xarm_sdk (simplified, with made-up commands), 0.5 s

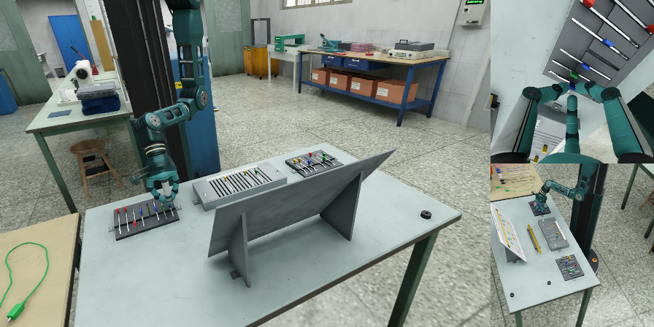R 95 -339 874, 0 0 -100, -67 74 0, 14, tips 0 -15 152, 13 8 152, -13 8 152. Base. Camera 568 -937 1375, -28 83 -48, 96 28 -6
arm.set_servo_cartesian([94.5, -339.1, 874.0, 179.8, 0.0, -137.9])
arm.set_gripper_position(82)
arm.move_thumb(0.0, -15.5, 152.2)
arm.move_index(13.3, 7.7, 152.3)
arm.move_middle(-13.4, 7.7, 152.0)
base.move(0.0, 0.0, 0.0)

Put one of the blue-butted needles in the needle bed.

arm.set_servo_cartesian([95.2, -339.0, 858.4, 179.9, -0.1, -137.9])
arm.set_gripper_position(81)
arm.move_thumb(0.0, -15.6, 152.2)
arm.move_index(13.5, 7.6, 152.2)
arm.move_middle(-12.5, 7.5, 152.0)
base.move(0.1, 0.0, 0.0)
